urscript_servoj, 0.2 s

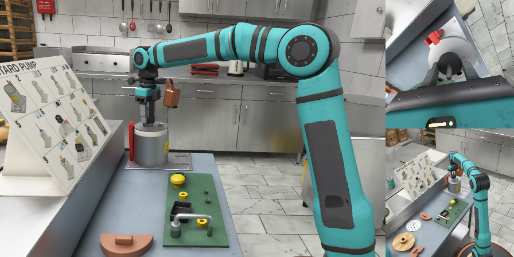R joints 60 15 86 0 79 162, 431 -646 181, 0 0 -100, -67 -74 1, 52. Camera 666 336 469, -38 -87 -31, -92 38 5
servoj([1.0503, 0.2549, 1.5008, -0.0037, 1.3795, 2.8227])
rq_move(133)

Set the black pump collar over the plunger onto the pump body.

servoj([1.0505, 0.2560, 1.5039, -0.0044, 1.3770, 2.8786])
rq_move(107)
